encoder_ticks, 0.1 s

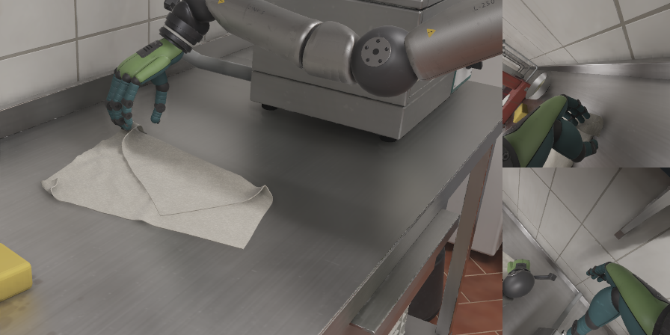R joints 98 16 -68 73 -120 93 -130, 663 -40 1239, 0 0 -100, 100 2 0, 96, tips 15 -12 123, 21 106 124, 4 106 125, -13 107 122, -28 104 102. L joints 57 1 -34 47 -5 -82 66, 744 154 894, -1 1 -100, -75 -67 0, 41, tips 15 -19 124, 21 -75 125, 4 -75 125, -13 -75 121, -28 -77 109. Camera 288 1147 1313, 23 -88 -42, -96 -28 7
3160,2229,1272,2882,682,3103,571,96,15,-12,123,21,106,124,4,106,125,-13,107,122,-28,104,102,2694,2058,1659,2585,1991,1110,2794,41,15,-19,124,21,-75,125,4,-75,125,-13,-75,121,-28,-77,109

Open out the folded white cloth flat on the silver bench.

3160,2229,1272,2882,682,3103,571,96,15,-12,123,21,106,124,4,106,125,-13,107,122,-28,104,102,2686,2084,1663,2648,2025,1111,2713,42,15,-19,124,21,-74,125,4,-75,126,-12,-76,121,-27,-78,109
